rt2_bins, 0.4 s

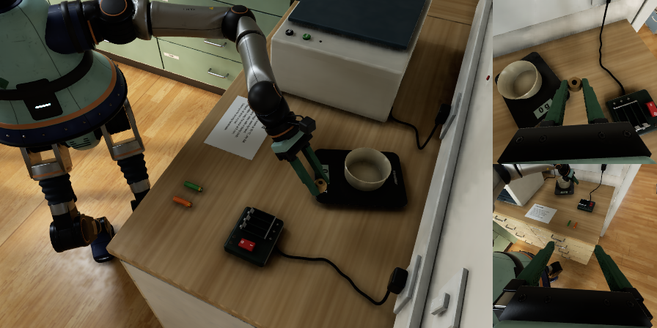R 308 -29 1150, 28 70 -65, 89 -45 -10, 80. L 556 556 930, 58 35 -73, 52 -85 0, 27. Camera 989 259 1654, -59 18 -79, 32 95 -2

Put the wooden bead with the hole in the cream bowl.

0 128 128 128 128 128 128 0 108 201 123 128 127 153 210
